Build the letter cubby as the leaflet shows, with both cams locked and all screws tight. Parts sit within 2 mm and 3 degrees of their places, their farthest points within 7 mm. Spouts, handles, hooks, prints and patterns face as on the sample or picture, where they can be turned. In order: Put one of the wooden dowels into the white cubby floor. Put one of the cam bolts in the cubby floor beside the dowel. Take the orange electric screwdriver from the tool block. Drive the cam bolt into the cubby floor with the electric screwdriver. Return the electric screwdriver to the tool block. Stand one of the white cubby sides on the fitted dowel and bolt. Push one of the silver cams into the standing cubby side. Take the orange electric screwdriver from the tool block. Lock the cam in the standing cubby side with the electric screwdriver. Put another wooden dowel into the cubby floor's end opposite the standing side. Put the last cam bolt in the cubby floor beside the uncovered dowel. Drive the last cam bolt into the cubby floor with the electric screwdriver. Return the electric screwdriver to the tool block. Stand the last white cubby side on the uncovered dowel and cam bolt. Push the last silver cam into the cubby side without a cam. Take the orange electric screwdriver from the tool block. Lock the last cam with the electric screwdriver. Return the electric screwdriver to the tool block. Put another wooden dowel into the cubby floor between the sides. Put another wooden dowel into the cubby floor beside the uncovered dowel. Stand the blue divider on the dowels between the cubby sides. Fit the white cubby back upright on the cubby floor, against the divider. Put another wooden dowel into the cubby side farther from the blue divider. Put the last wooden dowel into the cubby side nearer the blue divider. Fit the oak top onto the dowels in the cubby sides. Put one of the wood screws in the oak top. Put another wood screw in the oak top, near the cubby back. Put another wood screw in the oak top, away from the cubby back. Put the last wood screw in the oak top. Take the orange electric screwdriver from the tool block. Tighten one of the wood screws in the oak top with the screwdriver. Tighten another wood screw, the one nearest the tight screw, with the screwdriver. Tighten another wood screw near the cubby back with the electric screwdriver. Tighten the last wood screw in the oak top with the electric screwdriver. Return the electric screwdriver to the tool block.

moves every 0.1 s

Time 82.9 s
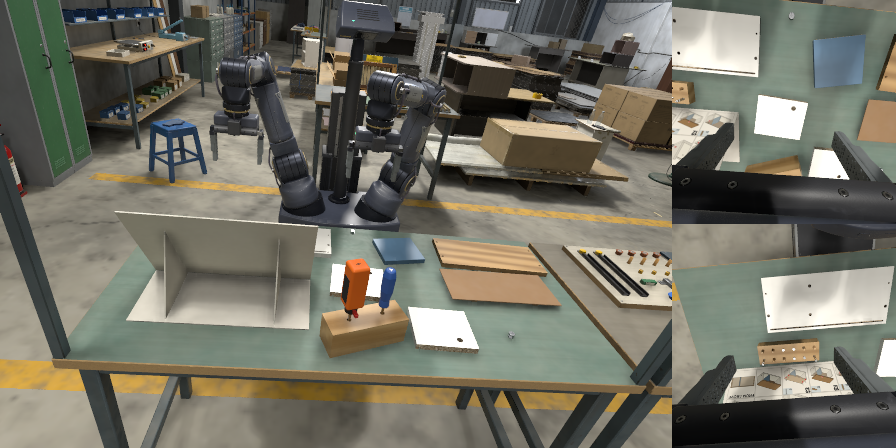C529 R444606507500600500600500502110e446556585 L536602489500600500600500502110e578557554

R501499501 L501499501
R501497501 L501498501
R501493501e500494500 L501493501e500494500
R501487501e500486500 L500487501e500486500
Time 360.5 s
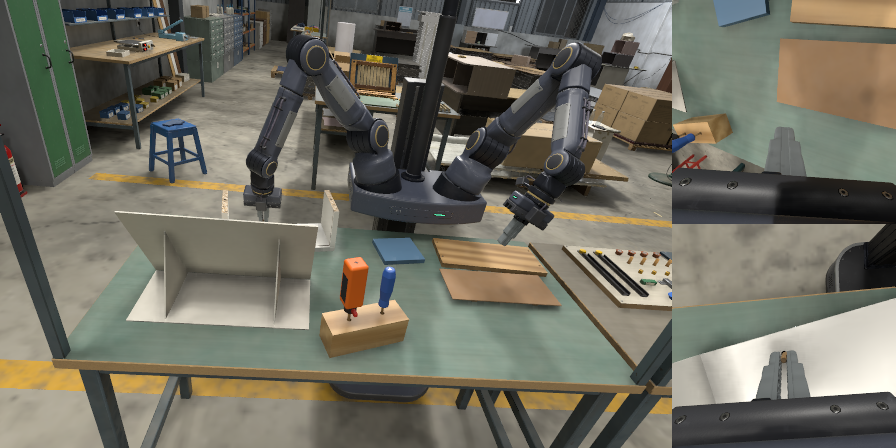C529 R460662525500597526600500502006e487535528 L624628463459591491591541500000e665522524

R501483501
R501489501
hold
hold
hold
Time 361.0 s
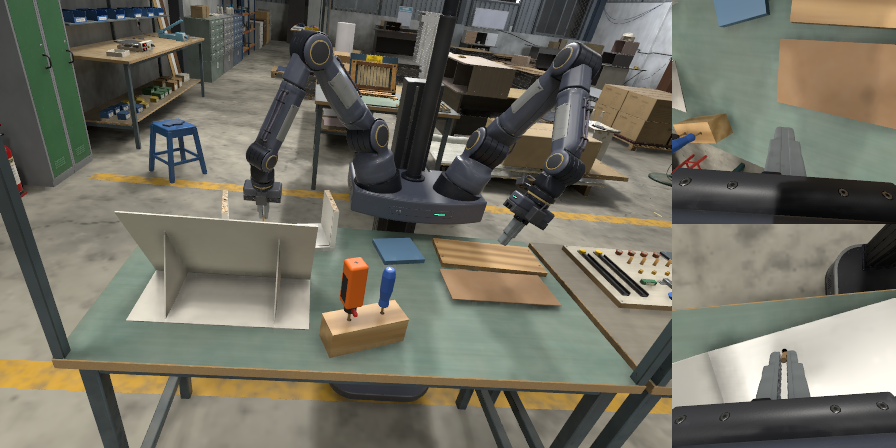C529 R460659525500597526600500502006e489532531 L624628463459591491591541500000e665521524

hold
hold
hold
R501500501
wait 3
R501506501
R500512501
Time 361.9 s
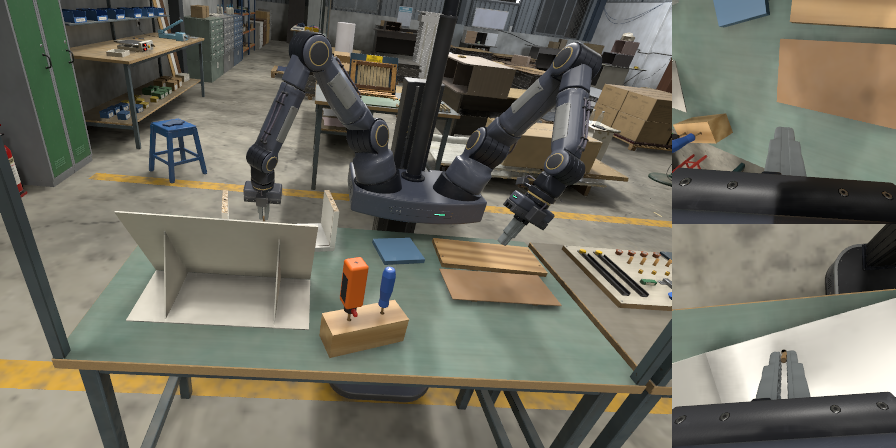C529 R460660525500597526600500502006e488532530 L624628463459591491591541500000e665521524

R500513501
R500510501
R501508501
R500507501
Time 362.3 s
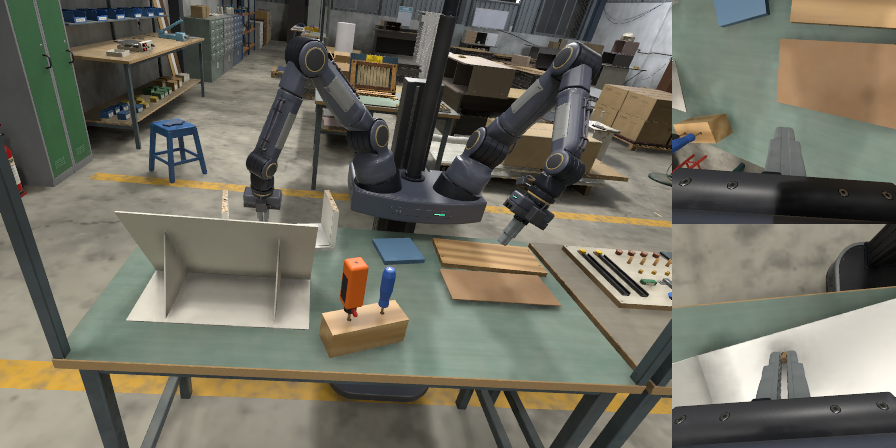C529 R460664525500597526600500502006e486536528 L624628463459591491591541500000e665521524

hold
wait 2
R500504501
R499502501
hold
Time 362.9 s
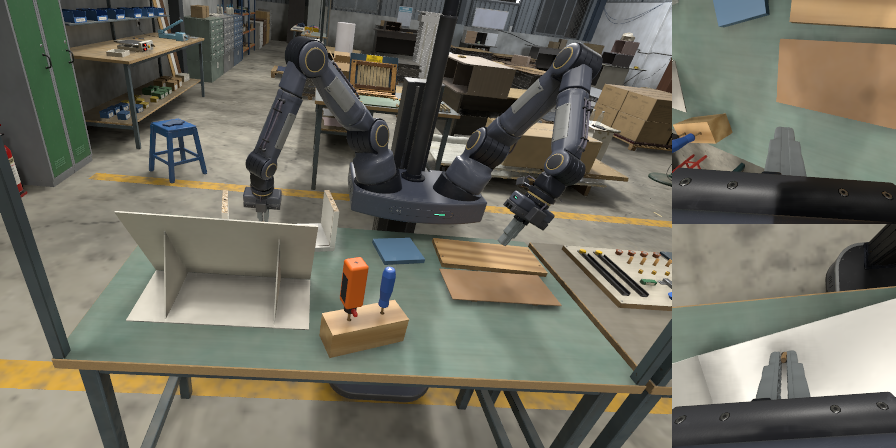C529 R460664525500596526600499502006e486536527 L624628463459591491591541500000e665521524

R500502502
R501502502
R502502502
R502502501
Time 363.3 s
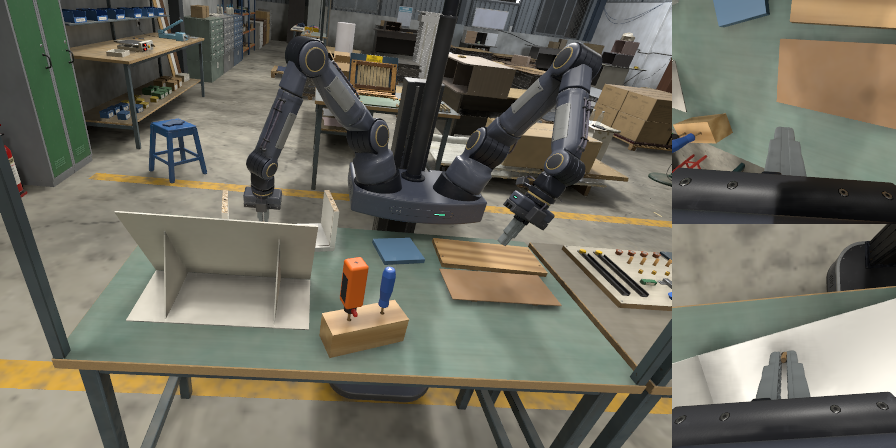C529 R460664525499597526600500502006e486536527 L624628463459591491591541500000e665521524

R502502500
R501502499
R500502499
R500502500
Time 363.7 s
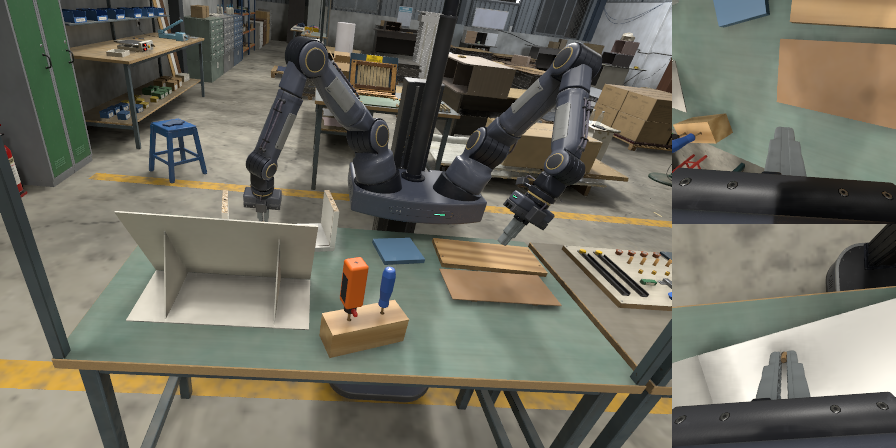C529 R460664525500596527600500502006e486536527 L624628463459591491591541500000e665521524

R499502501
R500503501
R500504501
R501505501
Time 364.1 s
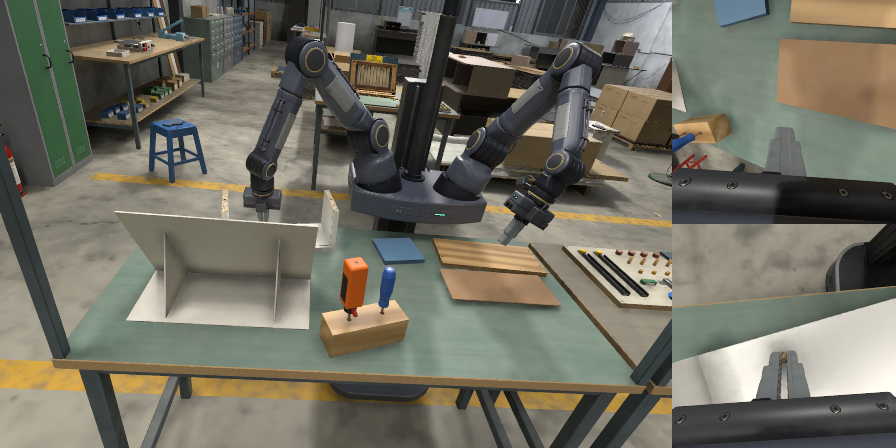C529 R460664525500596526600500502006e486536527 L624628463459591491591541500000e665521524

hold
hold
R500501501
R500498501
hold
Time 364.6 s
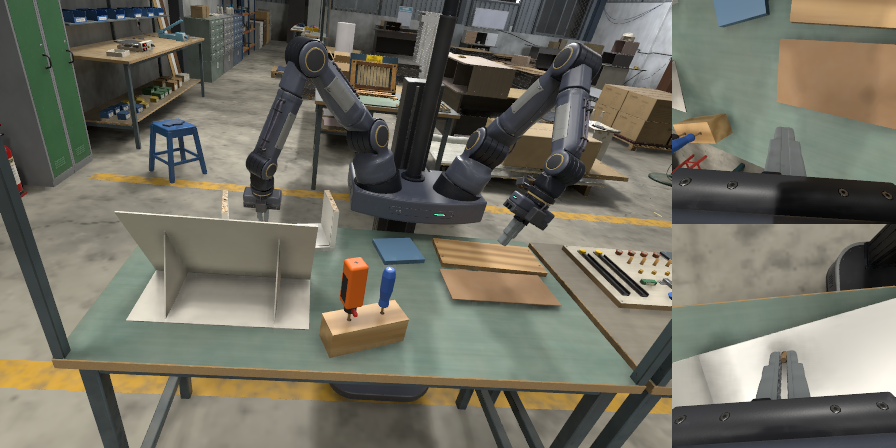C529 R460664525500597526600500502006e486536528 L624628463459591491591541500000e665522524

R500500501
R500503501
R500505501
hold
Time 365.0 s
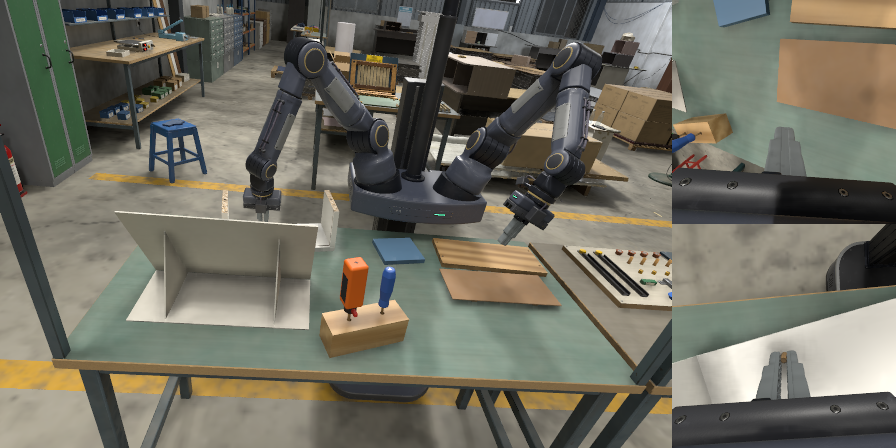C529 R460665525500597526600500502006e486537527 L624628463459591491591541500000e665521524

hold
hold
R499504501
R499507501
R499509501
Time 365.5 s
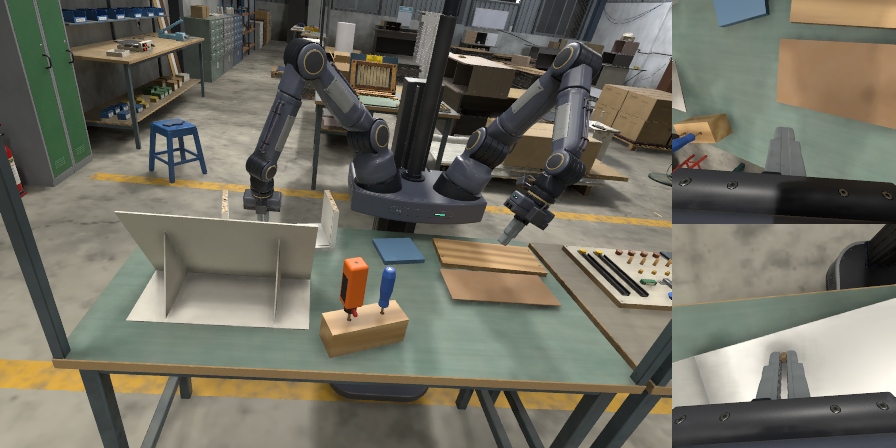C529 R460666525500597526600500502006e485537526 L624628463459591491591541500000e665521524

R499510502
R499509502
hold
hold
R499503501
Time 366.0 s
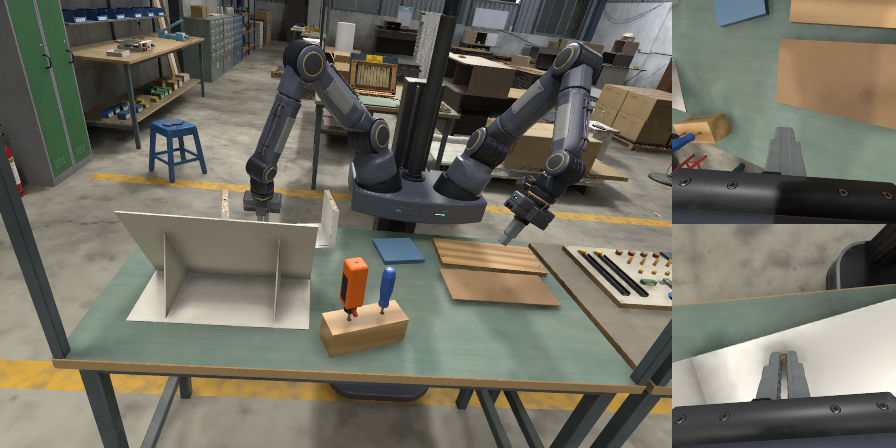C529 R460667525500596526600500502006e485538526 L624628463459591491591541500000e665521524

R499500501499500500510
R499499501
hold
hold
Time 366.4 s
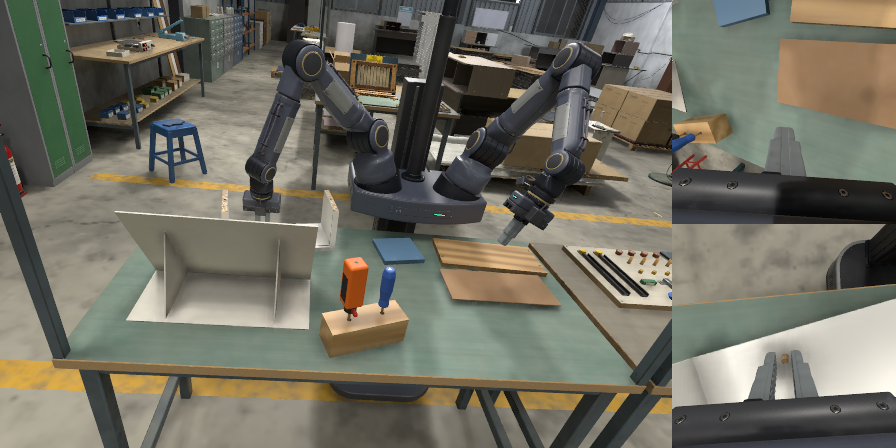C529 R460667525500597526600499502016e485538526 L624628463459591491591541500000e665521524

R501498501499500501500
R502495501493500500500
R502491501486500500500
R501489502482501500500
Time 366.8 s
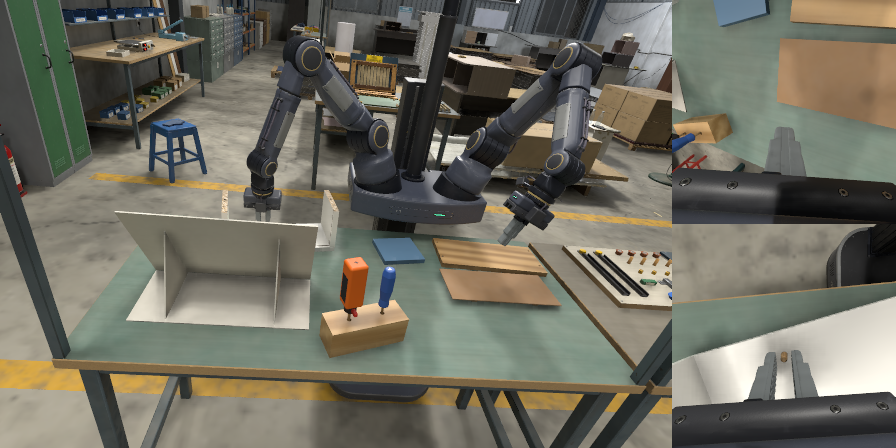C529 R460666525500599516600500502016e484535533 L624628463459591491591541500000e665521524

R501489501484500500500
R501493500490500501500
hold
hold
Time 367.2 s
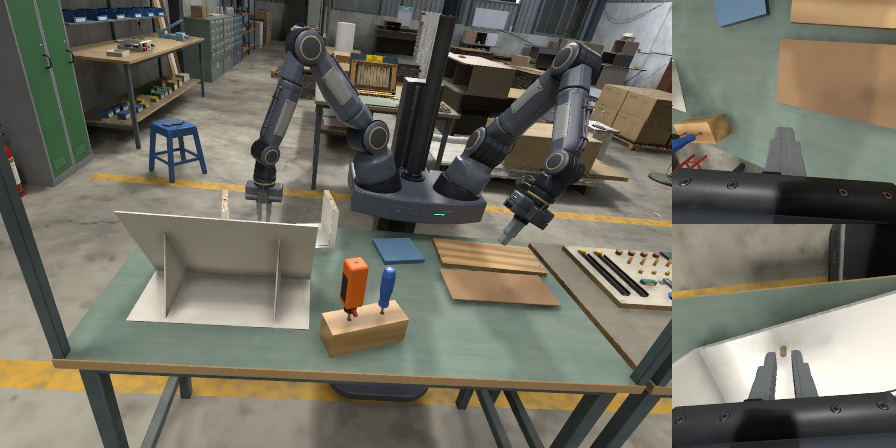C529 R460663525499600500600501501016e484531543 L624628463459591491591541500000e665521524

R500499501500500499484
hold
hold
R501500501
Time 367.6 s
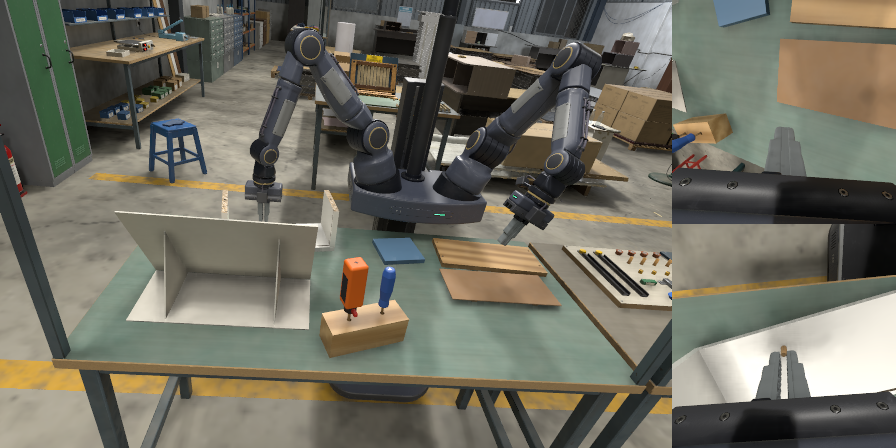C529 R460663525500600500600500501000e484531543 L624628463459591491591541500000e665521524

hold
hold
R501500501
R501504501
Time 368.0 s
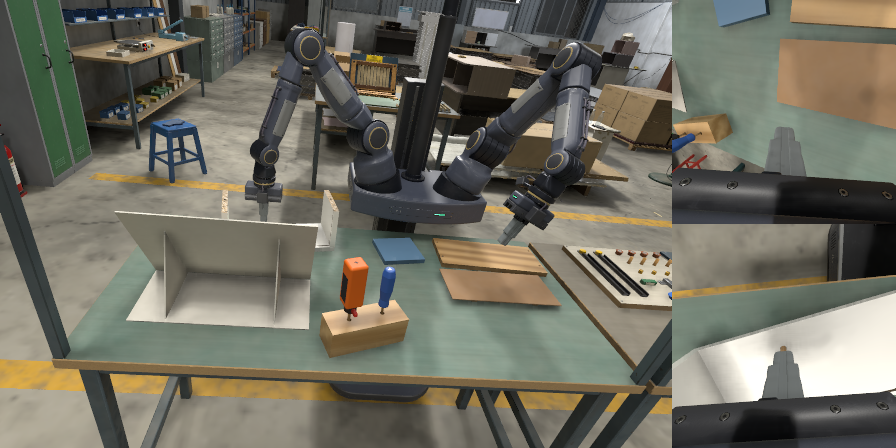C529 R460664525500600500600500501000e483532542 L624628463459591491591541500000e665521524

R501509501
R500511501
R500511501
R500514501
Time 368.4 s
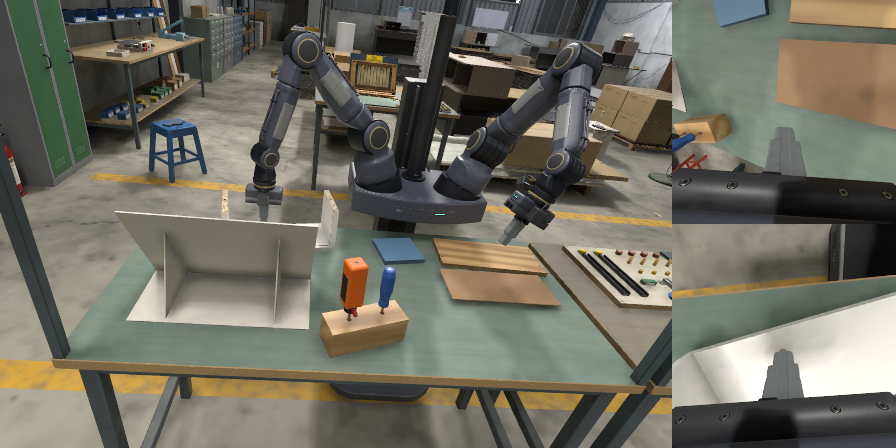C529 R460665525500600500600500501000e482534542 L625628463459591491591541500000e665521524

R500518501500500500500
R500519501
hold
hold
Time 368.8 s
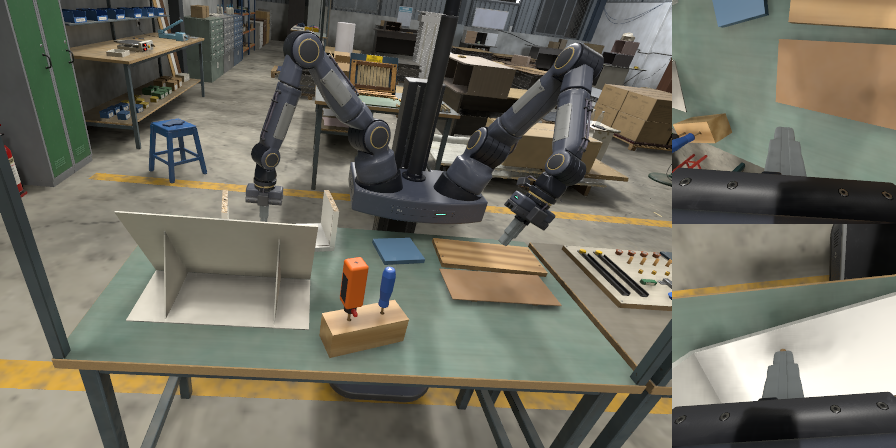C529 R460665525499600500600501501000e482534541 L625628463459591491591542500000e665521524

R500506501 L490504490500502497500
R501493500 L483511478499504495500
R507478493500501499500 L481522472499507493500
R515466486500502499500 L482531470499508492500
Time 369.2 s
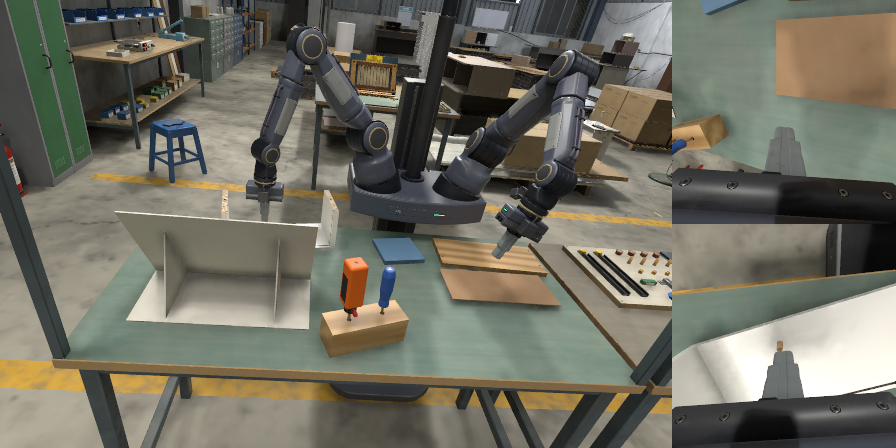C529 R462659523501600500600499500000e485530543 L618635453466594493594534493000e659526514

R524465476500503498500 L481536470498508492500
R532468468501504497500 L481537470498508492500
R536471463501504497500 L480537469499508492500
R536474462500504497500 L480534469499508492500
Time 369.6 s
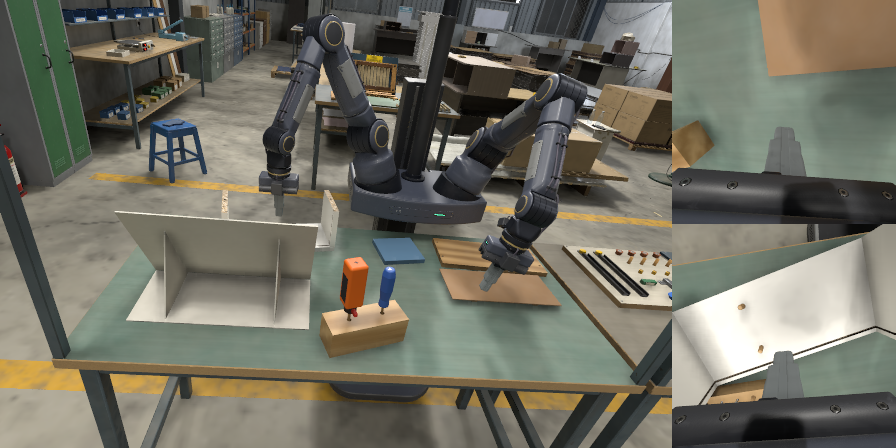C529 R476646509504600501600496495000e496522544 L610651439477597496596522481000e646538497

R537476462500504497500 L482525472499507493500
R537478462501504497500 L485515478499505495500
R538479461501504497500 L492506488499503497500
R538480461500504497500 L498501496
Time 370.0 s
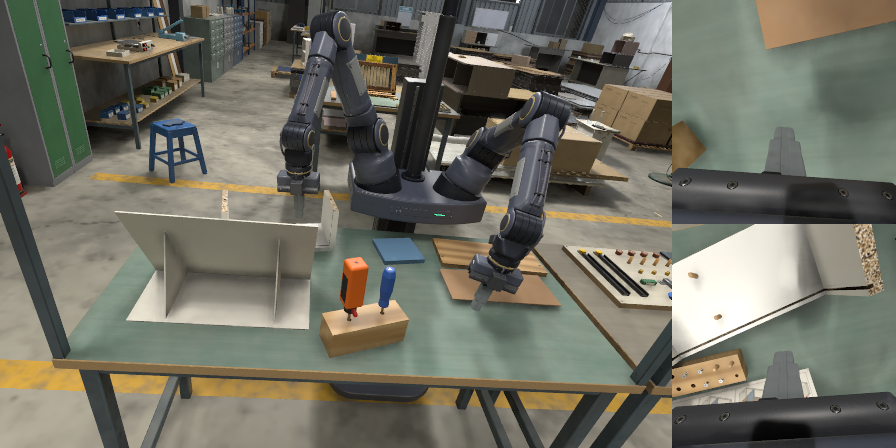C529 R492637492508600502599492489000e501520542 L604657431483599497595515475000e636548489

R538480461500505497500
R538482461501505497500
R539483460501504497500
R539484459500504497500
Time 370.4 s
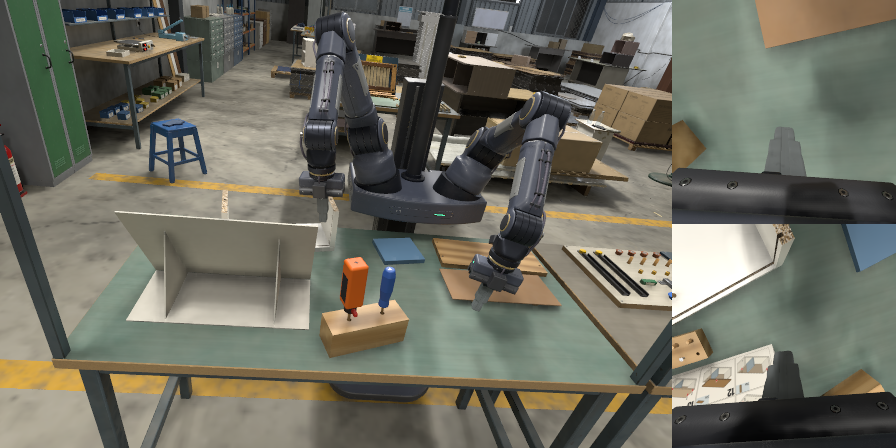C529 R509629474512599503598488482000e504521535 L604657431483599497595515475000e636548489

R539485459500504497500
R539486460501504498500
R539487460501504498500e507511470
R539488459500503497500
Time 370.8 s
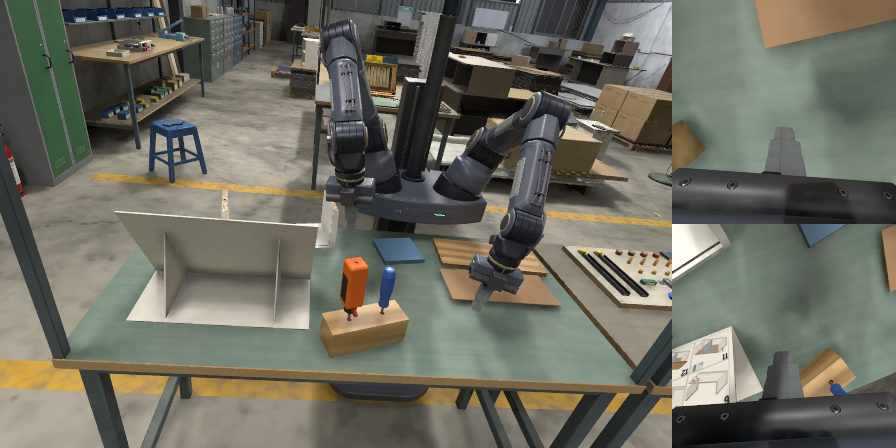C529 R526623457516599504596485476000e507524523 L604657431483599497595516475000e636548489

R537490460500502498500
R539491459
R540493458
R539496459
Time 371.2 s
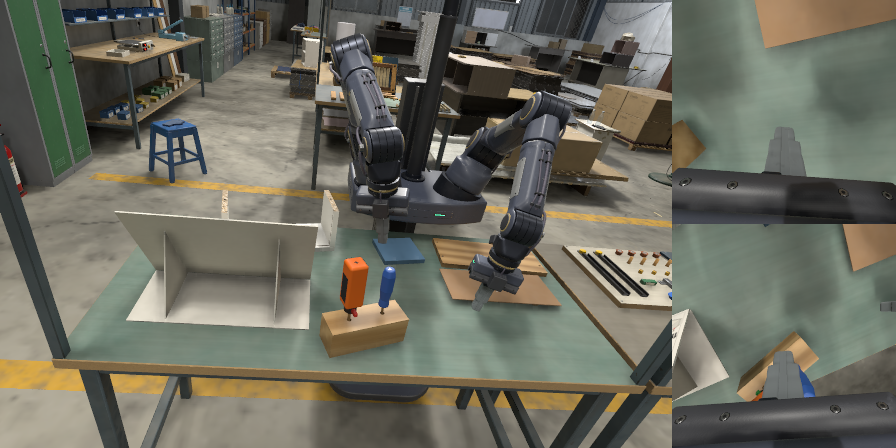C529 R543620439517598504595484474000e515531509 L604657431483599497595516475000e636548489

R538499459
R538502460
R533505466 L500500501
R524506475
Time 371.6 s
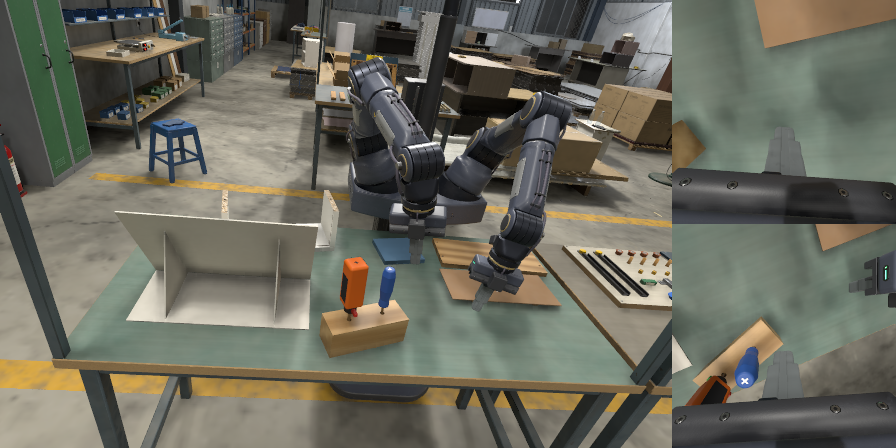C529 R559622423517598504595485474000e526542495 L605657431483598497595516475000e636548489

R512503487
L500499502
R500499501
hold
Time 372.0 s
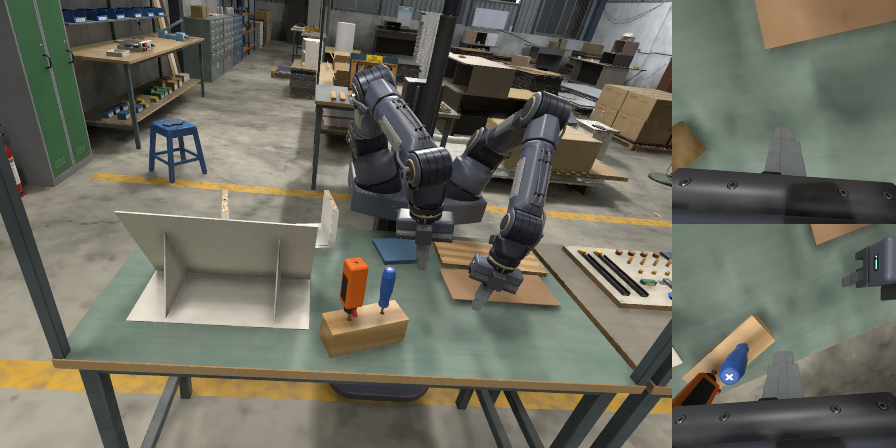C529 R561622420517598504595484474000e529545492 L604657431483598497595516475000e636548489

hold
hold
B497500500
B489499500
B478497501
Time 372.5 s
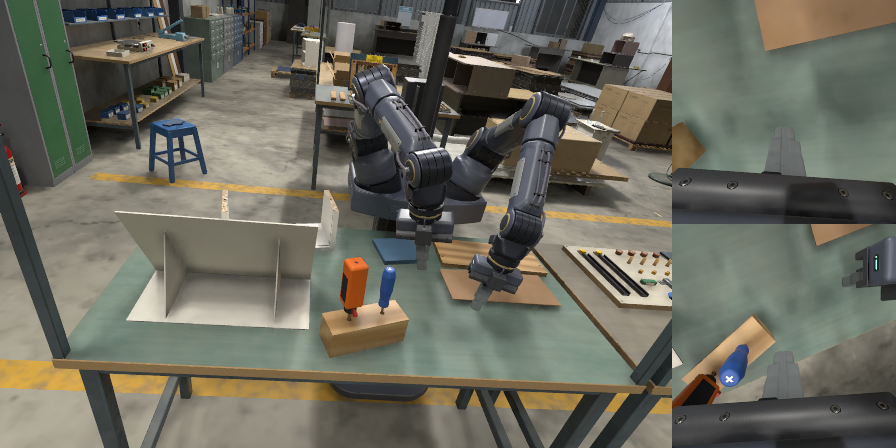C529 R561623422517598504595484474000e529545494 L604658433483598497595516475000e636548491

B466496501
B455495501
B448494501
B441493502
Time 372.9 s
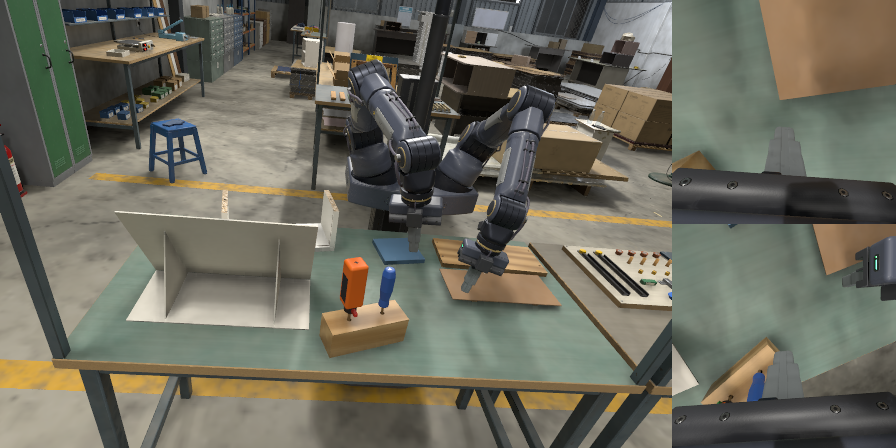C529 R559622441517598504596484475000e527544512 L603657452483598497596516475000e634548510

B438493502
B435493502
B436493502
B439493502
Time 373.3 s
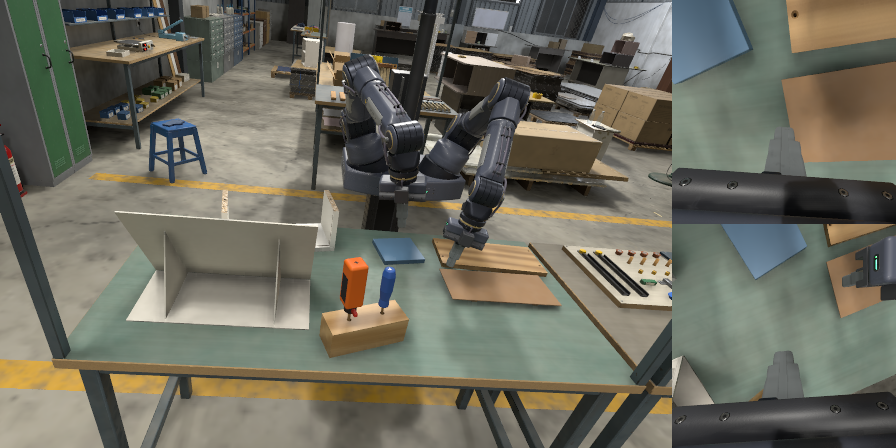C529 R557622468517598504596484475000e524545539 L600657480483598496596516476000e631548538

B445494502
B452494501
B459495501
B471497501
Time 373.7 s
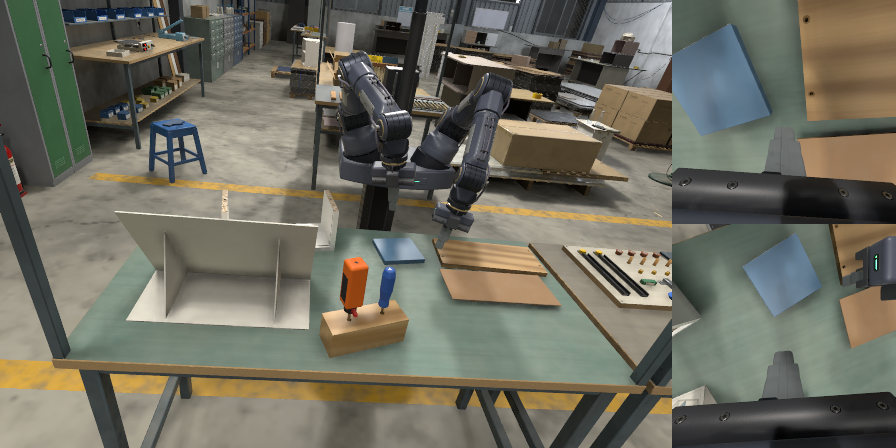C529 R554622490517598504596484476000e522545560 L598657501483598496596516476000e628548559

R500500500 B482498501
hold
hold
hold
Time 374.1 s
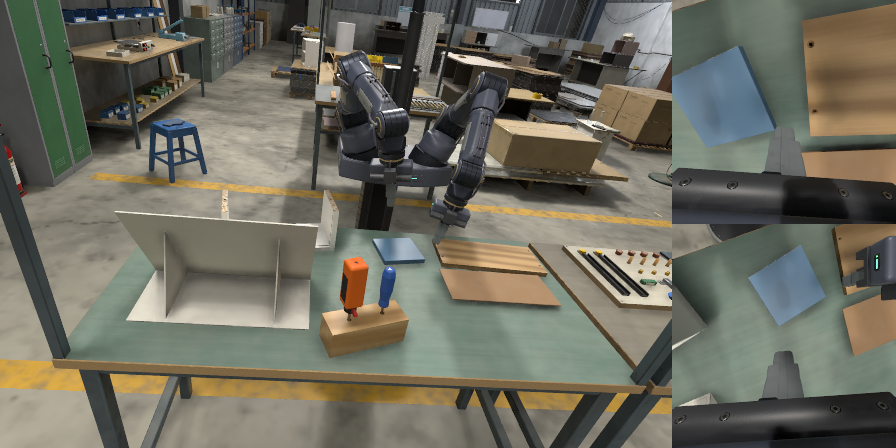C529 R554623494517598504596484476000e521545565 L597657505483599496596516476000e628549564

hold
hold
hold
hold
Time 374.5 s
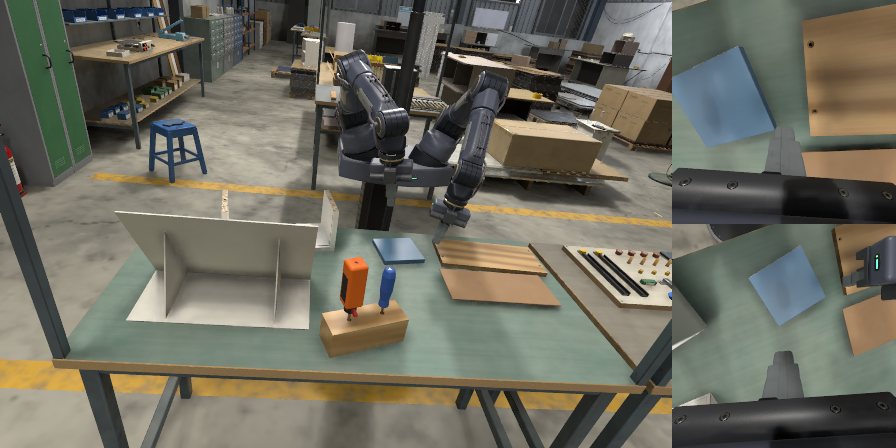C529 R554622494517598504596484476000e521545565 L598657506483598496596516476000e628548564

R500501501
R499512501
R498526501
R498539500
